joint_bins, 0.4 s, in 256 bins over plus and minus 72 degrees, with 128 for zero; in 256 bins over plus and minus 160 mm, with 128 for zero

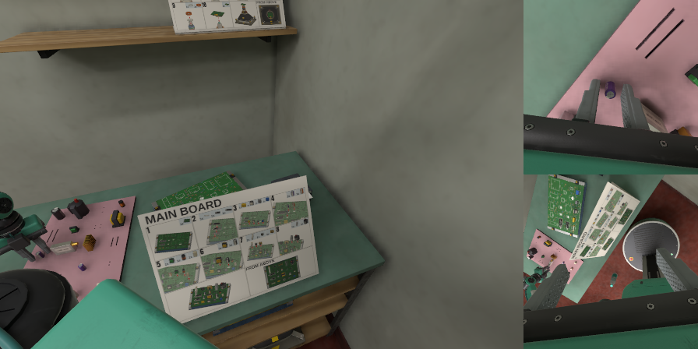R joints 146 5 -95 61 -38 103 -111, 459 76 1499, 8 18 -98, -4 -98 -19, 110. L joints 77 115 -114 84 100 -55 38, 156 816 812, 0 0 -100, 96 -29 -1, 27. Torso joints 645. Base. Camera 128 42 1445, 68 35 -65, 45 -89 0

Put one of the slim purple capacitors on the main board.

128 128 128 128 128 128 128 255 128 128 128 128 128 128 128 0 128 128 128 128
